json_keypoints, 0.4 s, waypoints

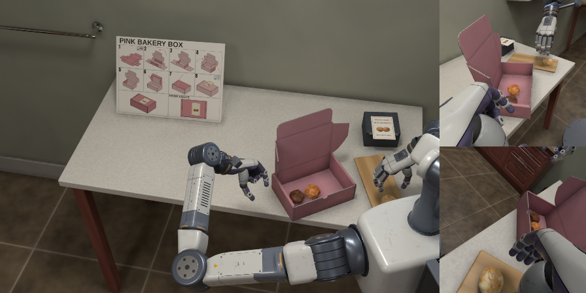R 415 -142 99, -7 1 -100, 15 99 0, 58, tips 15 11 124, 21 83 126, 4 83 125, -12 84 122, -28 86 110. L 436 290 196, -40 -30 -87, -60 80 0, 34, tips 15 -13 124, 15 -80 125, 7 -43 74, -10 -40 66, -21 -39 59. Camera -640 586 1540, 69 -12 -72, -22 -97 -5
{"right": {"points": [422.5, -143.4, 218.7, 408.7, -180.6, 99.0, 420.5, -104.0, 98.9], "thumb": [15.1, 10.5, 124.5], "index": [21.0, 83.3, 125.6], "middle": [3.8, 82.9, 125.0], "ring": [-12.5, 83.5, 121.7], "little": [-27.8, 85.6, 109.6]}, "left": {"points": [484.5, 325.5, 299.6, 420.1, 311.4, 195.7, 452.2, 268.1, 195.7], "thumb": [14.7, -12.8, 124.2], "index": [14.8, -80.0, 125.4], "middle": [6.7, -43.5, 74.4], "ring": [-9.7, -40.3, 66.3], "little": [-21.4, -39.0, 59.4]}}

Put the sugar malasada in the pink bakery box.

{"right": {"points": [421.9, -145.1, 177.5, 406.9, -190.0, 57.9, 420.7, -98.3, 57.7], "thumb": [15.1, 2.6, 124.5], "index": [21.1, 90.7, 125.6], "middle": [3.8, 90.9, 125.0], "ring": [-12.5, 91.5, 121.7], "little": [-27.8, 92.6, 107.6]}, "left": {"points": [484.3, 325.2, 299.8, 419.8, 311.2, 195.9, 452.2, 267.7, 195.9], "thumb": [14.7, -12.9, 124.2], "middle": [6.7, -43.5, 74.5], "ring": [-9.7, -40.3, 65.7], "little": [-21.6, -39.0, 59.5]}}
